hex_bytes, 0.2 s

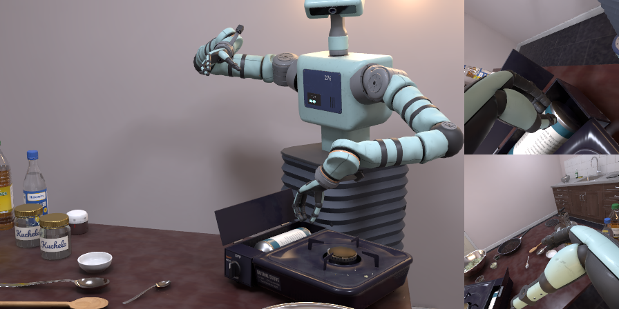R -26 147 1800, 39 47 -79, -90 3 -43, 81, tips 13 -10 103, 18 89 104, 3 90 105. L 200 503 1485, -9 99 -10, 72 0 -70, 13, tips 12 -26 105, 17 -53 105, 3 -53 105. Camera 615, 0 22 98, 100 -1 0

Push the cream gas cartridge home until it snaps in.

8018008018018008000008008008008008008008008008006137CB8138008007FFD60800800800800800800800800800
